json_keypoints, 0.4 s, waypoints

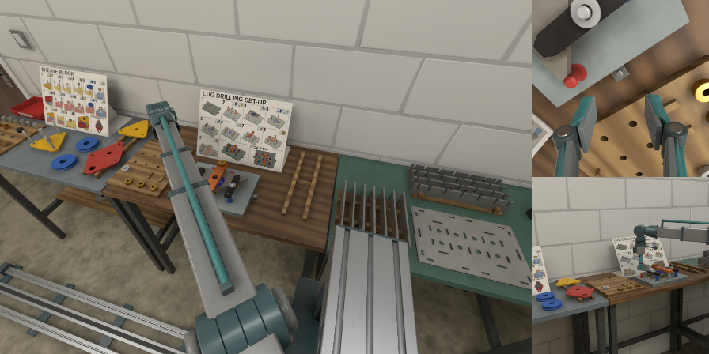R 533 -508 110, -1 0 -100, 52 85 -1, 46. Base. Camera -21 93 786, 20 -67 -72, -96 -29 0
{"arm": {"points": [533.8, -507.5, 230.1, 515.9, -536.1, 110.3, 550.5, -479.7, 110.0]}, "base": [0.0, 0.0, 0.000]}

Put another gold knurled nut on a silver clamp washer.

{"arm": {"points": [695.6, -437.5, 199.6, 688.7, -470.6, 79.8, 701.5, -405.6, 79.4]}}
